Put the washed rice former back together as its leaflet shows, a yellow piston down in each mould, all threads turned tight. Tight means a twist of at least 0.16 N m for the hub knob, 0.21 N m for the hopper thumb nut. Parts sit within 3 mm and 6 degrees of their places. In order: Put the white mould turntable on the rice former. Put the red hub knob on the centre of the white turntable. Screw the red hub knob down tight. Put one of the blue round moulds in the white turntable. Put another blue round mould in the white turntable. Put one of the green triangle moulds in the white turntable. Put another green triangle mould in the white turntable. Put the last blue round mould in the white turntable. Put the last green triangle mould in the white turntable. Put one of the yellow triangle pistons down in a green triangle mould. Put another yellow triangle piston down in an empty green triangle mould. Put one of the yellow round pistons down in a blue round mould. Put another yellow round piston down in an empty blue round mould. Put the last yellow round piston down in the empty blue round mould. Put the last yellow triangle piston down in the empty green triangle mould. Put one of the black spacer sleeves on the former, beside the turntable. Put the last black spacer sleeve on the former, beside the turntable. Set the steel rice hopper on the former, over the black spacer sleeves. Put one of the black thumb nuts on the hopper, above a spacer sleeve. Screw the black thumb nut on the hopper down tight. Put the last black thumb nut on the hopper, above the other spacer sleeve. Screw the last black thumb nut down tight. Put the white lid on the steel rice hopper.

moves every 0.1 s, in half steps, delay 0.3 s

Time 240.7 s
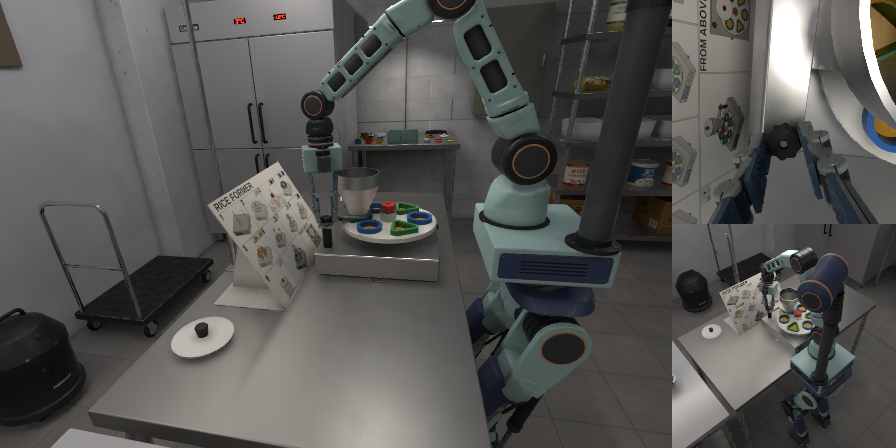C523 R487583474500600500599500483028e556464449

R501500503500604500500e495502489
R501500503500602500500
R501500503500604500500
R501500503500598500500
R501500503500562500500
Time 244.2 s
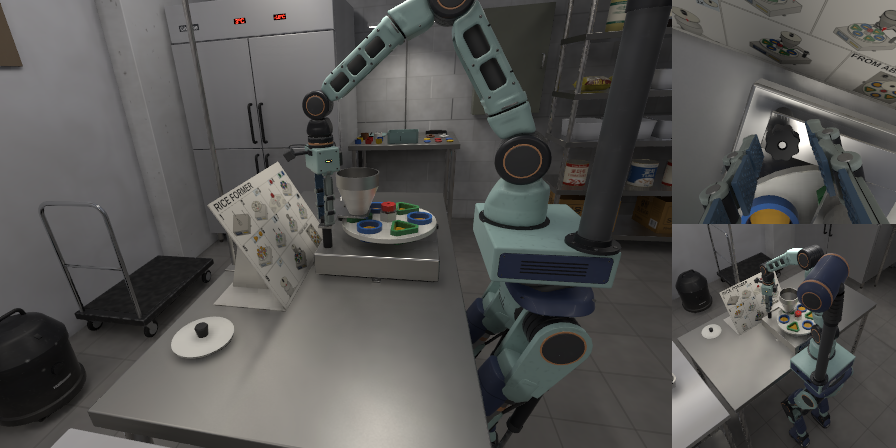C523 R487583474500600500445500583044e559464461

R500500500500392500500
R500500500500390500500
R500500500500392500500e508506530
R500500500500392500500
R500500500500392500500
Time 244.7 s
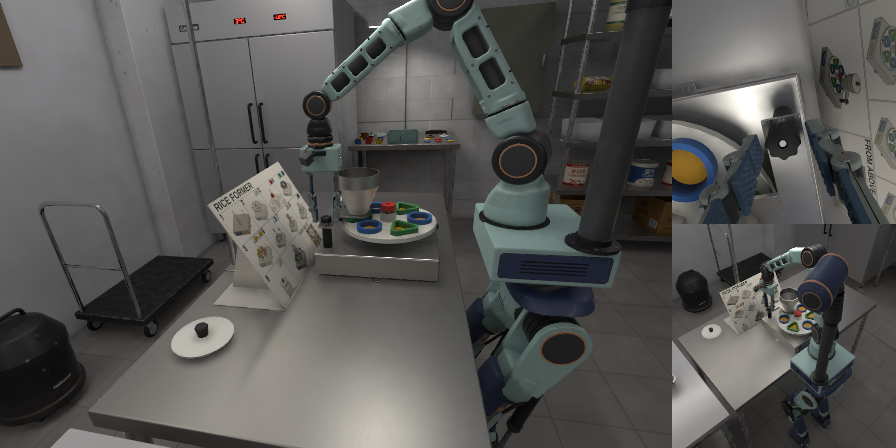C523 R486583474500600500400500497044e560465466

R500500500500416500500
R500500500500458500500
hold
hold
R500500500499500502460
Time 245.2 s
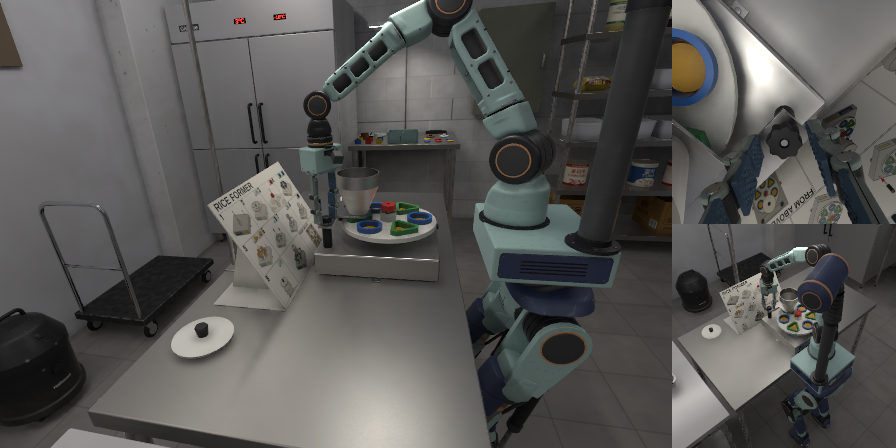C523 R486583474500600500432500426044e561467473

R500500500499500502460
R502500501500500500460
R500500500500500500463
hold
hold
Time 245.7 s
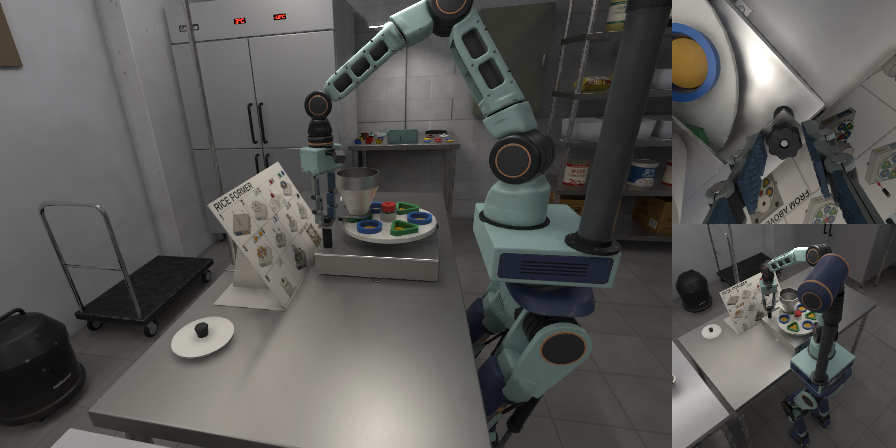C523 R486583474500600500433500426029e562467473

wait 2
R502500501500544500500
R502500501500588500500
R500500500501602498500
R500500500500604500500
R500500500500606500500
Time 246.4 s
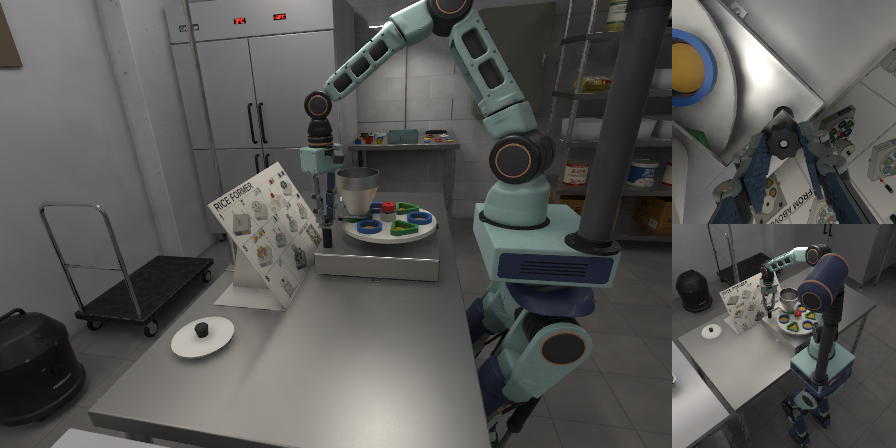C523 R487583474500600500418499443028e561466470

R500500500501604498500
R500500500500602500500
R499500502500604500500
R499500502500604500500
R499500502500604500500
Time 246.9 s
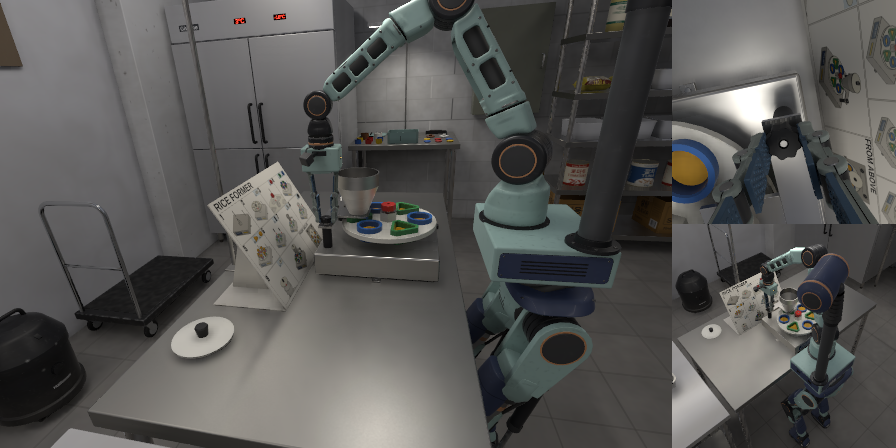C523 R487583474500600500407500537028e560465464

R499500502498604499500
R499500502500604500500
R499500502500604500500
R498500503500606500500
R498500503500604500500
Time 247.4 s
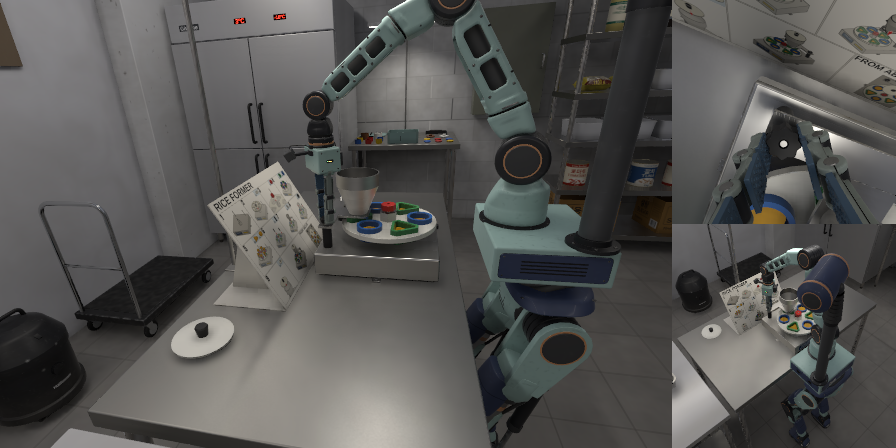C523 R487583474500600500478500598028e558464458

R498500503500602500500
R498500503500604500500
R498500503500604500500
R499500504500604500500
R499500504500604500500
